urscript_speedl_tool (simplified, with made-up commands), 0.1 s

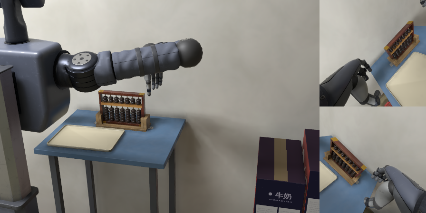R -55 632 1674, -1 100 1, 7 -1 100, 60, tips 15 9 124, 21 84 125, 4 84 126, -12 85 122, -27 87 109. L -448 630 1740, 1 100 0, -48 0 -88, 40, tips 15 -9 115, 15 -85 117, 6 -44 74, -10 -40 66, -22 -40 59. Camera 1707, -1 39 92, 100 2 0

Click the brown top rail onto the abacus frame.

right: speedl(in_tool([-0.172, -0.132, -0.003, 0.00, -0.05, -0.22]), a=5)
right: rq_move(95)
right: set_thumb([0.000, 0.000, 0.000])
right: set_index([0.000, 0.000, 0.000])
right: set_middle([0.000, 0.000, 0.000])
right: set_ring([0.000, 0.000, 0.000])
right: set_little([0.000, 0.000, 0.000])
left: speedl(in_tool([0.000, 0.000, 0.000, 0.00, 0.00, 0.00]), a=5)
left: rq_move(150)
left: set_thumb([0.000, 0.000, 0.000])
left: set_index([0.000, 0.000, 0.000])
left: set_middle([0.000, 0.000, 0.000])
left: set_ring([0.000, 0.000, 0.000])
left: set_little([0.000, 0.000, 0.000])
